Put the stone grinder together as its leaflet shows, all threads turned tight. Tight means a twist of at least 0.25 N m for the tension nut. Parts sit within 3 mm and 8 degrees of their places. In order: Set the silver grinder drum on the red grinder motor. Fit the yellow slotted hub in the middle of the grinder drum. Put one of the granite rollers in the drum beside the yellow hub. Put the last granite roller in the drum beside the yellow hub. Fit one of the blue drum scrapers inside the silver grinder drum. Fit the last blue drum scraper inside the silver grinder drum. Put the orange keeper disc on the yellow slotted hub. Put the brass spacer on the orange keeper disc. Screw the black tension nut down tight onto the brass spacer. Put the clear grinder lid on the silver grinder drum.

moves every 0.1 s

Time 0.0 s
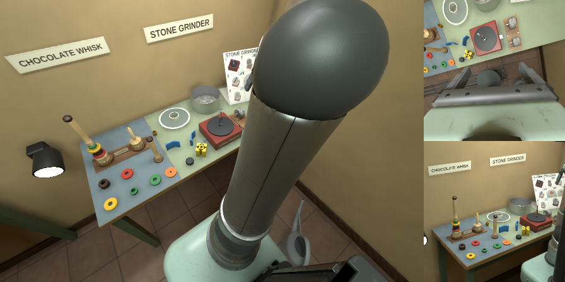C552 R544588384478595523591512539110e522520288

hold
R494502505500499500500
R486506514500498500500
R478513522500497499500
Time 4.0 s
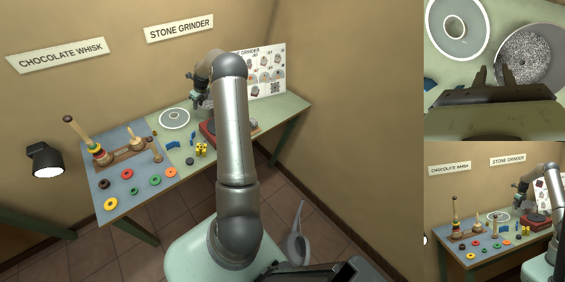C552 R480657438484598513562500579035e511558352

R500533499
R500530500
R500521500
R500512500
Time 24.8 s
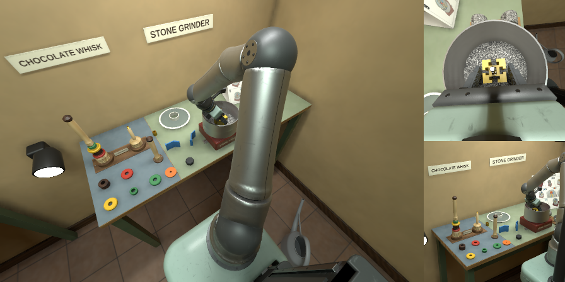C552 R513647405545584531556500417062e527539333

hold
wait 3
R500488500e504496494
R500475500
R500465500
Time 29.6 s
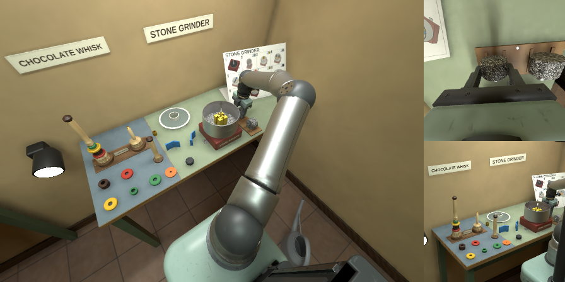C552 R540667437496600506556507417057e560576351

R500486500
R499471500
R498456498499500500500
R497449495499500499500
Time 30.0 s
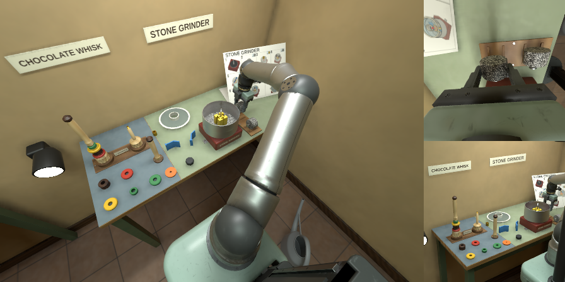C552 R539656436496600506556507417057e559570349

R494446491499500499500
R490447486498500499500
R485452480497500499500e493474483
R480458474498499499500
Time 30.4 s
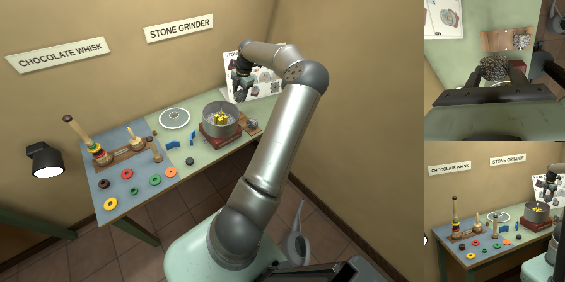C552 R534631429498600503556503417057e556558342

R478470470498499499500
R477483468498500499500
R479497471
R481505475499500499500
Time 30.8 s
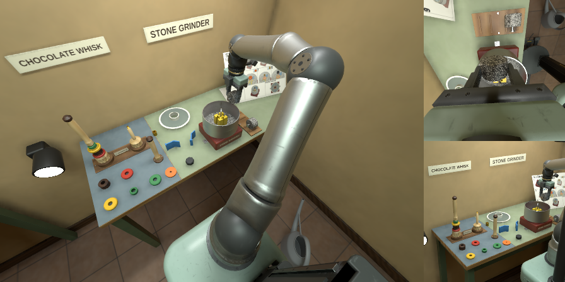C552 R524626416500600501556501417057e552547332

R485512480
R488516485499500500500
R494518491
R497518496
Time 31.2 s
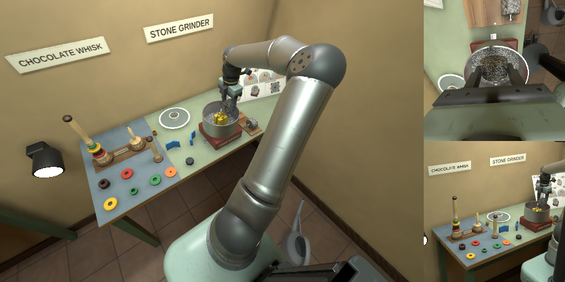C552 R520633410500600500556500417057e551544330

R499518499e505507506
R500517500
R500511500
hold
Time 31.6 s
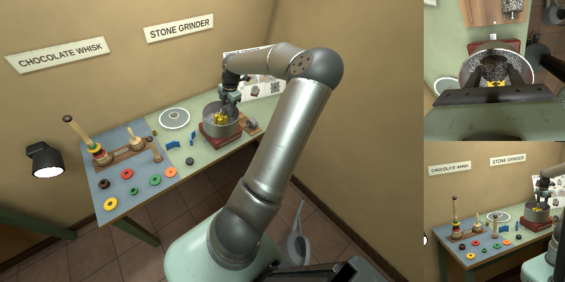C552 R520640410500600500556500417057e553547333

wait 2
R500500500
R500502500
R500503500
R500504499
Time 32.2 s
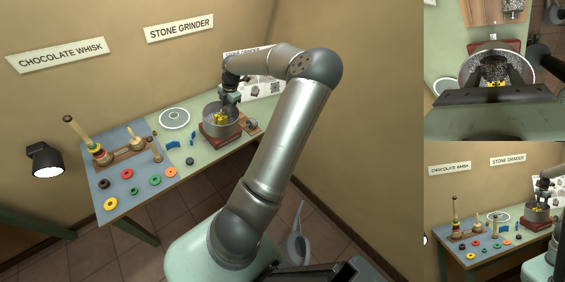C552 R520641410500600500556500417057e553547333

R500505499
R500505500
R500505500
R500505500
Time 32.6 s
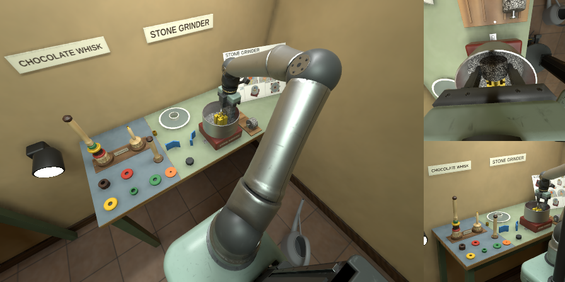C552 R520643410500600500556500417057e553548334

R500505500
R500504500
R501504500
R501505500
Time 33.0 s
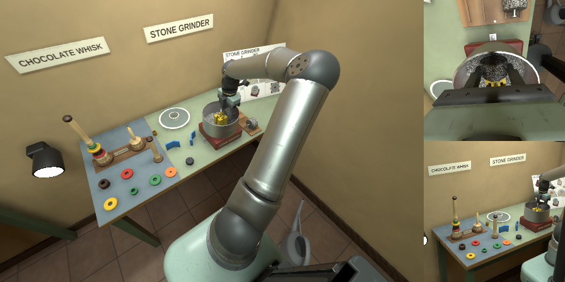C552 R520646410500600500556500417057e553549335

R500505500
R499504500
R500504500
R500503500
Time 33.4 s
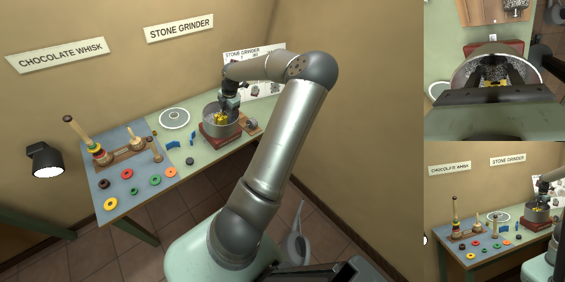C552 R520648410500600500556500417057e553550336

hold
hold
R500500500500500500513
hold
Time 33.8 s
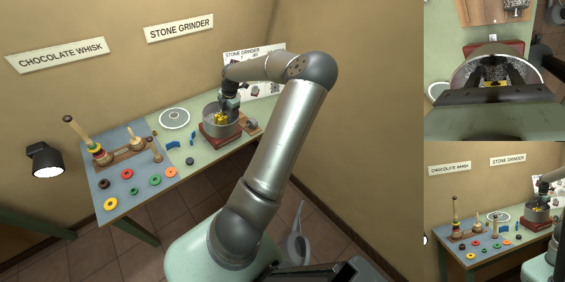C552 R520649410500600500556500417070e553550336

hold
hold
R500487499
R500475500
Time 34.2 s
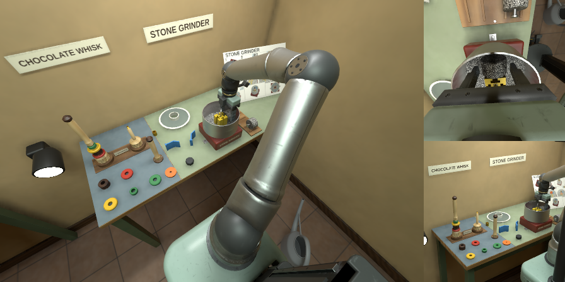C552 R520645410500600500556500417070e553549335

R501471500
R503474500
R508476501
R514479503501500500504
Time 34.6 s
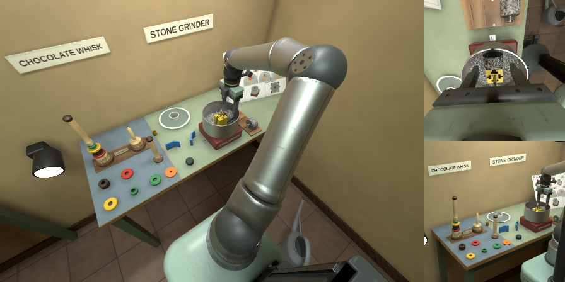C552 R522633410500600500556500417070e552545331

R523487504501500501500e511500492
R530495504501500501507e515504494
R533504505501500501500e516506496
R533511505501500501505
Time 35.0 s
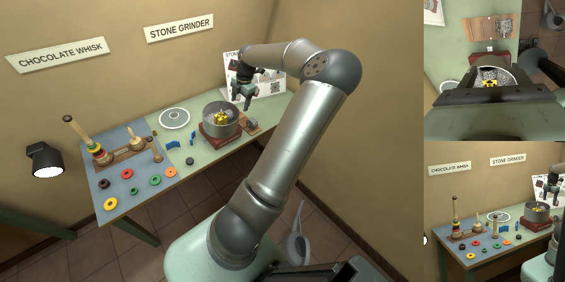C552 R535632412498600502556503417083e558546328

R536519505502500501500
R537526505502500501500
R534534505502500501500
R528538505502500501500
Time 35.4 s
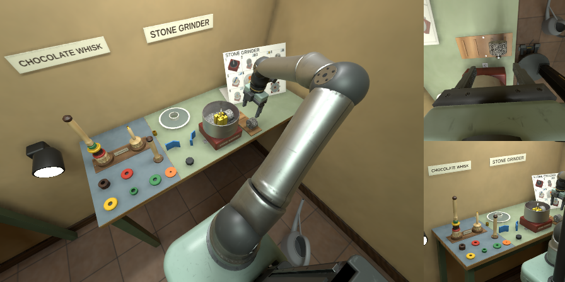C552 R550645414496600505556506417083e566552328

R518535502
R509527501501500500500
R503515501
hold
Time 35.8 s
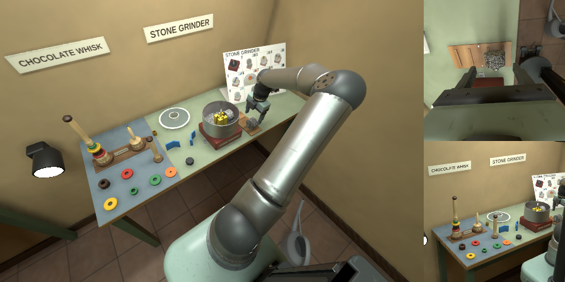C552 R554655415496600506556507417083e570557331

hold
hold
R500510500
R500519500e506510505
R500524501
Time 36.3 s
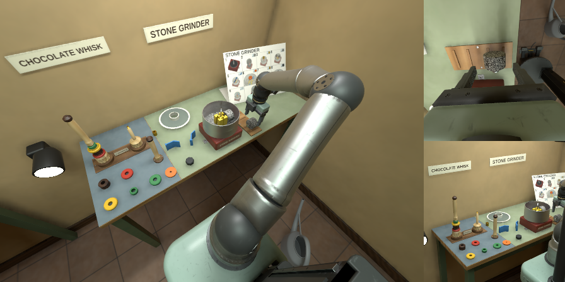C552 R554659415496600506556507418083e571560332

R500523501
R499518500
R500511500
R500505500
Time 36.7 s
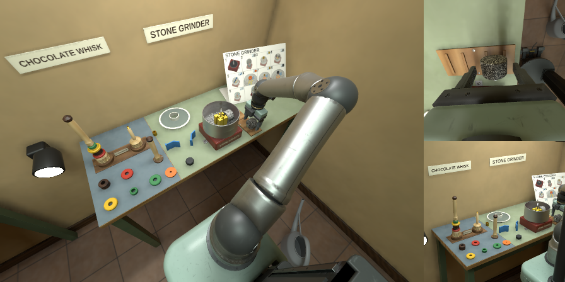C552 R554667415496600506556507417083e572564335

hold
hold
R500500500500501500460
R500500500500500500460
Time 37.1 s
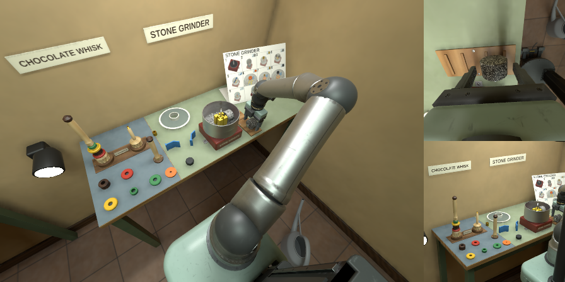C552 R554668415496600506556507417083e572564335

R500500500500500500460
R500500500500500500490
R500500500500500500490
R500500500500500500490
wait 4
R500487500500504500500
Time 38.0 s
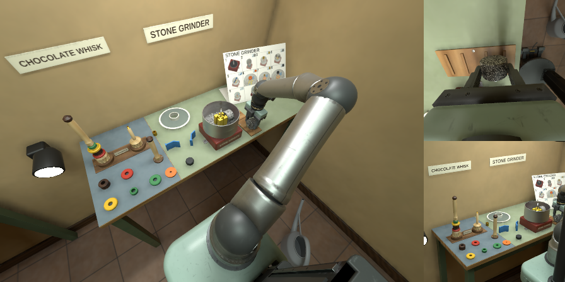C552 R554668415496600506556507417057e572564335

R500472500500511500500
R497457499500524500500
R493449498499536500500
R489450496499542499500
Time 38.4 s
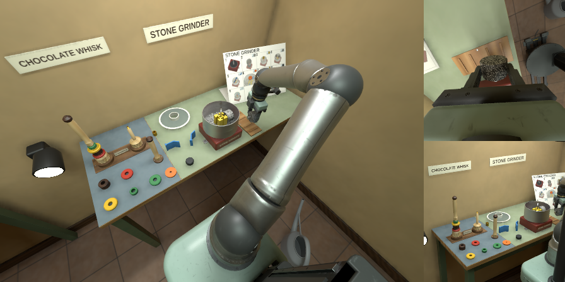C552 R553651415498600506524507403057e565553330

R486456495499544499500e471472489
R483462495499544500500
R481466494499545501500
R478469493499545501500
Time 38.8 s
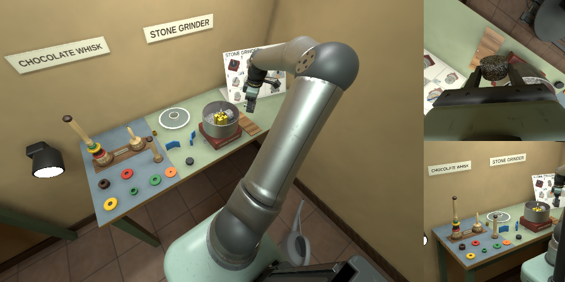C552 R545633412502600505457505410057e551541326

R476472492499545500500
R474475491499545500500
R471479490499545501500
R469483490500545501500e480490492
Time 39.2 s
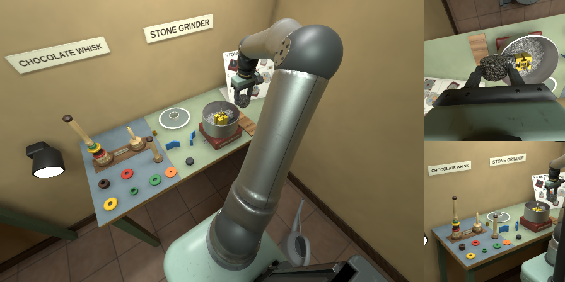C552 R534622408503600501409504459057e539534322

R467486490500545501500
R465490489500545502500
R463495488500545501500
R463503488500543501500
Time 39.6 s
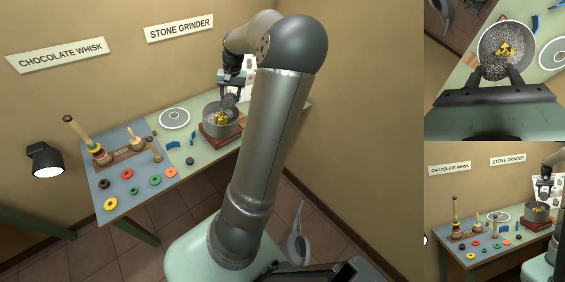C552 R518618403502600500404502526057e529530319

R464510489500539501500
R473514491500531501500
R482515494501522501500
R489515496501516500500
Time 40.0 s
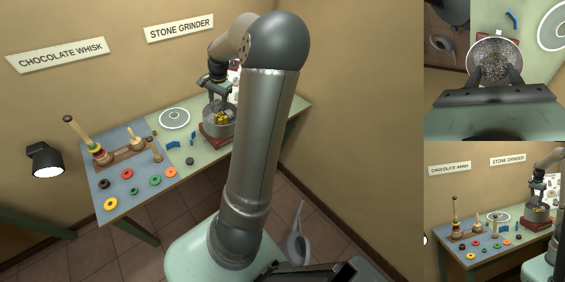C552 R506624399500600500427500568057e523529318

R492514497500513500500
R495513499500511500500
R497513499500509500500
R498513499500507500500
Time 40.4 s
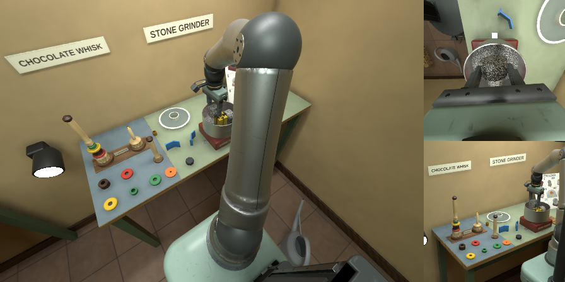C552 R503631399501600500440501580057e522530321

R499512500500505500500
R500511500e504503505
R500511499500501501500
R500511500
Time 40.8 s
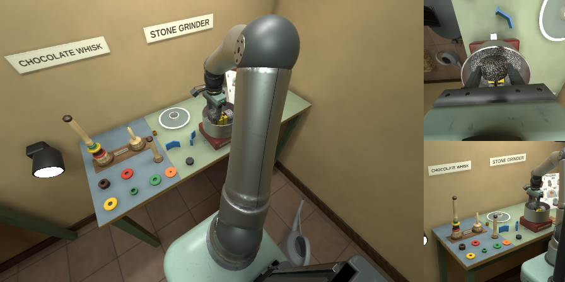C552 R503636398500600500444500583057e522532323

R500511500500500500500
R500507500
hold
hold
hold
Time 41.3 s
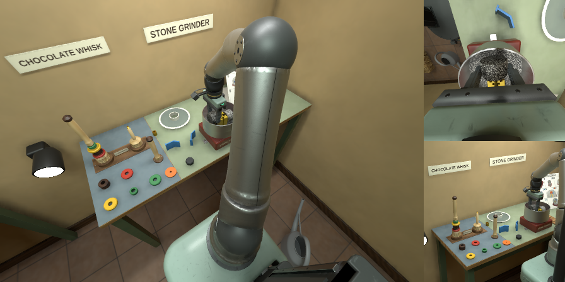C552 R503640399500600500444500583057e522533325

R500501500
R500503501
R500504501
R501504500
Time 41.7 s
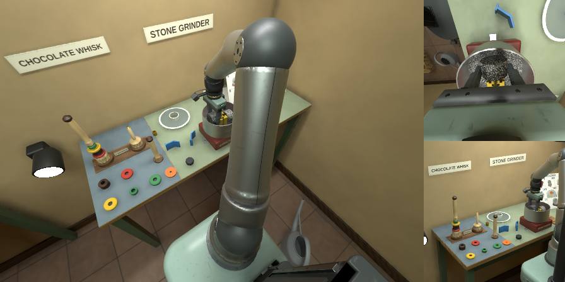C552 R503641399500600500444500583057e522533325

R500505499
R500505500
R500504500
R500504500
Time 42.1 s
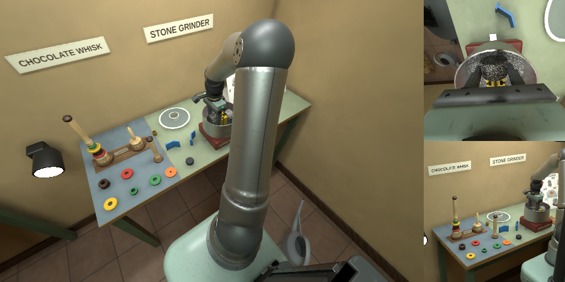C552 R503644399500600500444500583057e523534327

R500505500
R500505500
R500505500
R499505500
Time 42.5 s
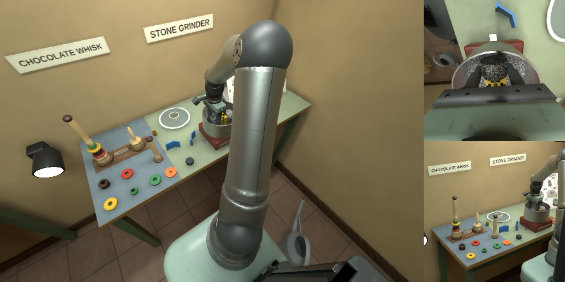C552 R503646399500600500444500583057e523535328

R499504500
R500504500
R500504500
R500503500
